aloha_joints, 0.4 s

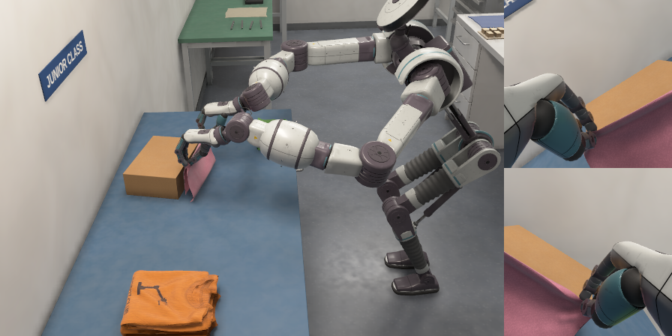R joints 125 -1 -91 72 28 -85 89, 929 233 932, 41 -8 -91, 89 -18 42, 0, tips 22 53 151, 30 68 154, 6 67 153. L joints 98 57 -48 80 67 -43 6, 970 458 943, 41 -8 -91, -89 17 -42, 0, tips 23 -51 151, 31 -68 154, 6 -64 152. Torso joints 295. Base. Camera 682 2127 1892, 4 -86 -51, -100 -2 -4
[1.715, 0.999, -0.846, 1.402, 1.166, -0.757, 0.108, 0.00, 0.023, -0.051, 0.151, 0.031, -0.068, 0.154, 0.006, -0.064, 0.152, 2.175, -0.025, -1.586, 1.262, 0.487, -1.487, 1.550, 0.00, 0.022, 0.053, 0.151, 0.030, 0.068, 0.154, 0.006, 0.067, 0.153, 0.295, 0.000, 0.000, 0.000]

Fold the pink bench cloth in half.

[1.744, 0.940, -0.850, 1.324, 1.160, -0.757, 0.070, 0.00, 0.024, -0.070, 0.144, 0.029, -0.053, 0.148, 0.006, -0.061, 0.151, 2.175, -0.036, -1.597, 1.190, 0.489, -1.425, 1.532, 0.00, 0.025, 0.072, 0.143, 0.029, 0.054, 0.148, 0.006, 0.063, 0.150, 0.294, 0.000, 0.000, 0.000]
